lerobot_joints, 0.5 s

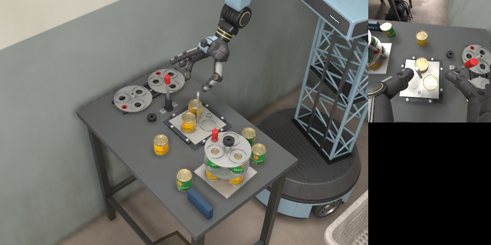R joints -2 45 -3 135 -20 -41 92, 657 39 199, 62 19 -76, 30 -95 1, 65, tips 0 -45 176, 30 119 162, 0 43 178, -30 120 161. Torso joints 705. Base. Camera 1225 1204 1324, -28 -63 -72, -91 41 0
{"j1.pos": -1.5, "j2.pos": 44.6, "j3.pos": -3.4, "j4.pos": 135.4, "j5.pos": -20.0, "j6.pos": -41.4, "j7.pos": 92.5, "grip.pos": 42, "thumb_x.pos": 0.0, "thumb_y.pos": -44.9, "thumb_z.pos": 175.6, "index_x.pos": 30.3, "index_y.pos": 119.0, "index_z.pos": 161.7, "middle_x.pos": 0.0, "middle_y.pos": 43.1, "middle_z.pos": 178.0, "ring_x.pos": -30.3, "ring_y.pos": 120.0, "ring_z.pos": 161.0, "t1.pos": 704.6, "forward.pos": 0.0, "left.pos": 0.0, "turn_left.pos": 0.0}

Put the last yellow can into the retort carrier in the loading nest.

{"j1.pos": -1.2, "j2.pos": 46.2, "j3.pos": 2.2, "j4.pos": 124.9, "j5.pos": -30.5, "j6.pos": -31.7, "j7.pos": 94.8, "grip.pos": 43, "thumb_x.pos": 0.0, "thumb_y.pos": -45.8, "thumb_z.pos": 175.7, "index_x.pos": 30.3, "index_y.pos": 124.0, "index_z.pos": 157.5, "middle_x.pos": 0.0, "middle_y.pos": 43.7, "middle_z.pos": 178.0, "ring_x.pos": -30.3, "ring_y.pos": 124.4, "ring_z.pos": 157.2, "t1.pos": 703.5, "forward.pos": -0.2, "left.pos": 0.0, "turn_left.pos": 0.0}
